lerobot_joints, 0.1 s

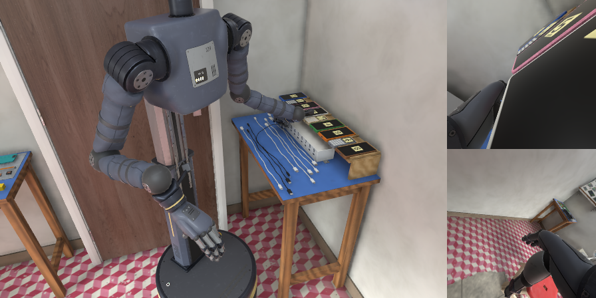R joints -28 13 17 131 29 -71 -14, 339 -302 179, 0 0 -100, 99 17 0, 96, tips 15 -12 123, 21 106 124, 4 106 125, -13 107 122, -28 104 102. L joints -18 22 34 67 -23 -91 119, 47 647 19, -30 17 -94, 82 -46 -35, 0, tips 13 -40 103, 18 -62 108, 7 -45 63, -10 -43 56, -22 -42 51. Torso joints 897. Base. Camera 752 -673 830, -55 64 -54, 78 62 -5
{"right_j1.pos": -27.6, "right_j2.pos": 13.2, "right_j3.pos": 17.0, "right_j4.pos": 131.4, "right_j5.pos": 28.5, "right_j6.pos": -70.5, "right_j7.pos": -13.9, "right_grip.pos": 100, "right_thumb_x.pos": 15.0, "right_thumb_y.pos": -12.1, "right_thumb_z.pos": 123.0, "right_index_x.pos": 21.1, "right_index_y.pos": 105.7, "right_index_z.pos": 124.2, "right_middle_x.pos": 3.9, "right_middle_y.pos": 106.4, "right_middle_z.pos": 125.3, "right_ring_x.pos": -12.6, "right_ring_y.pos": 106.8, "right_ring_z.pos": 121.6, "right_little_x.pos": -28.2, "right_little_y.pos": 104.4, "right_little_z.pos": 102.2, "left_j1.pos": -18.0, "left_j2.pos": 21.6, "left_j3.pos": 34.4, "left_j4.pos": 66.6, "left_j5.pos": -23.3, "left_j6.pos": -90.6, "left_j7.pos": 119.0, "left_grip.pos": 0, "left_thumb_x.pos": 13.3, "left_thumb_y.pos": -40.1, "left_thumb_z.pos": 103.2, "left_index_x.pos": 18.1, "left_index_y.pos": -61.6, "left_index_z.pos": 108.4, "left_middle_x.pos": 6.6, "left_middle_y.pos": -44.8, "left_middle_z.pos": 62.8, "left_ring_x.pos": -10.0, "left_ring_y.pos": -43.0, "left_ring_z.pos": 56.2, "left_little_x.pos": -22.0, "left_little_y.pos": -41.5, "left_little_z.pos": 50.9, "t1.pos": 897.3, "forward.pos": 0.0, "left.pos": 0.0, "turn_left.pos": 0.0}

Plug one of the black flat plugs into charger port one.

{"right_j1.pos": -27.2, "right_j2.pos": 13.0, "right_j3.pos": 16.5, "right_j4.pos": 131.4, "right_j5.pos": 27.9, "right_j6.pos": -70.9, "right_j7.pos": -13.6, "right_grip.pos": 100, "right_thumb_x.pos": 14.9, "right_thumb_y.pos": -12.0, "right_thumb_z.pos": 123.1, "right_index_x.pos": 21.1, "right_index_y.pos": 105.6, "right_index_z.pos": 124.3, "right_middle_x.pos": 3.9, "right_middle_y.pos": 106.3, "right_middle_z.pos": 125.3, "right_ring_x.pos": -12.6, "right_ring_y.pos": 106.7, "right_ring_z.pos": 121.6, "right_little_x.pos": -28.2, "right_little_y.pos": 104.3, "right_little_z.pos": 102.2, "left_j1.pos": -16.3, "left_j2.pos": 22.7, "left_j3.pos": 34.4, "left_j4.pos": 64.4, "left_j5.pos": -23.3, "left_j6.pos": -90.0, "left_j7.pos": 119.0, "left_grip.pos": 0, "left_thumb_x.pos": 21.5, "left_thumb_y.pos": -64.1, "left_thumb_z.pos": 85.3, "left_index_x.pos": 25.0, "left_index_y.pos": -31.7, "left_index_z.pos": 84.2, "left_middle_x.pos": 6.6, "left_middle_y.pos": -44.8, "left_middle_z.pos": 63.4, "left_ring_x.pos": -10.3, "left_ring_y.pos": -42.4, "left_ring_z.pos": 55.9, "left_little_x.pos": -21.6, "left_little_y.pos": -41.7, "left_little_z.pos": 51.2, "t1.pos": 897.2, "forward.pos": -0.1, "left.pos": 0.0, "turn_left.pos": 0.0}
